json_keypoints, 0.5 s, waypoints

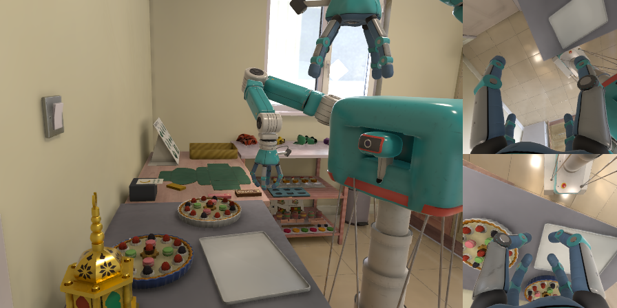R 331 -263 935, 0 0 -100, 71 70 0, 40, tips 0 -26 123, 27 0 123, 0 27 123, -27 0 123. L 523 220 1296, 0 0 -100, 0 -100 0, 126, tips 0 73 123, 73 0 123, 0 -73 123, -73 0 123. Base. Camera 952 605 1272, -47 -85 -21, -88 48 2
{"right": {"points": [330.2, -262.5, 1054.7, 309.2, -283.7, 934.7, 351.9, -241.8, 934.8], "thumb": [0.0, -26.4, 122.6], "index": [26.7, 0.0, 122.9], "middle": [0.0, 26.8, 123.4], "ring": [-26.7, 0.0, 123.2]}, "left": {"points": [523.0, 219.6, 1416.4, 523.0, 146.5, 1296.4, 523.2, 292.6, 1296.4], "thumb": [0.0, 72.7, 123.1], "index": [72.8, 0.0, 123.1], "middle": [0.0, -72.8, 123.1], "ring": [-72.8, 0.0, 123.1]}, "base": [0.0, 0.0, 0.000]}

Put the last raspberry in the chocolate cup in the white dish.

{"done": true}
